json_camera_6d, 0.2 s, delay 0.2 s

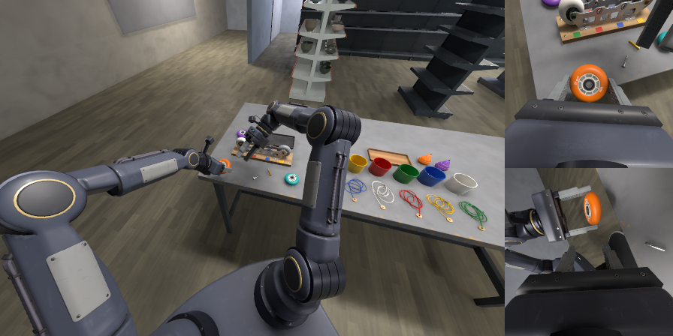R -38 -47 697, -61 77 16, 46 19 87, 52. L -133 -9 748, 39 9 92, 81 45 -38, 71. Camera 651, 0 -67 -74
{"right": {"position": [-0.038, -0.047, 0.697], "rotation": [-0.640, -0.605, 0.473, 0.462, 0.190, 0.867], "gripper": 0.052}, "left": {"position": [-0.133, -0.009, 0.748], "rotation": [0.449, -0.888, -0.099, 0.806, 0.451, -0.384], "gripper": 0.071}}

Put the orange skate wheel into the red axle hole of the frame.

{"right": {"position": [-0.100, -0.041, 0.703], "rotation": [-0.667, -0.608, 0.430, 0.308, 0.300, 0.903], "gripper": 0.052}, "left": {"position": [-0.150, 0.007, 0.699], "rotation": [0.438, -0.858, -0.270, 0.749, 0.514, -0.419], "gripper": 0.055}}
